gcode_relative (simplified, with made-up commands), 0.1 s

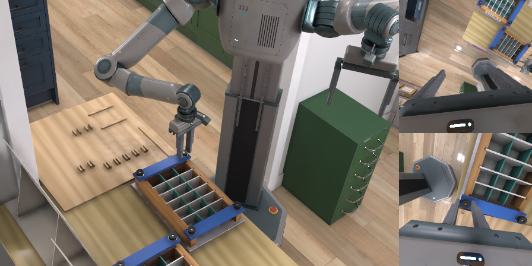R 386 -164 948, 0 0 -100, 88 -47 0, 35. L 576 359 1454, 0 0 -100, 0 -100 0, 128. Base. Camera 1837 224 2320, -74 -17 -65, -28 96 7

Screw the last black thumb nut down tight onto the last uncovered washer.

T1 G91 G1 X0.0 Y0.5 Z0.0 A0.0 B0.2 C12.2 S35.1
